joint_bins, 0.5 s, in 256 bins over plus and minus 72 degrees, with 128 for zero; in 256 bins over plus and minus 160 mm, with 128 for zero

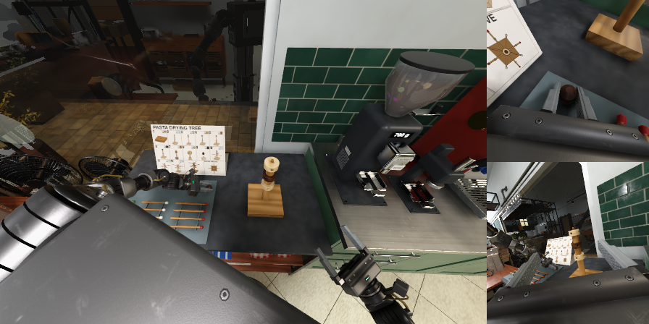R joints 22 55 -89 117 36 25 -144, 373 -130 1092, 48 84 24, 87 -50 0, 110. L joints 11 52 -39 61 -29 30 -155, 469 441 827, 56 -60 -57, -74 -68 0, 29. Torso joints 917. Base. Camera 119 37 1610, 58 31 -75, 47 -88 0

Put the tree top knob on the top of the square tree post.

128 128 128 128 128 128 128 255 124 133 132 139 128 123 133 0 128 128 128 128
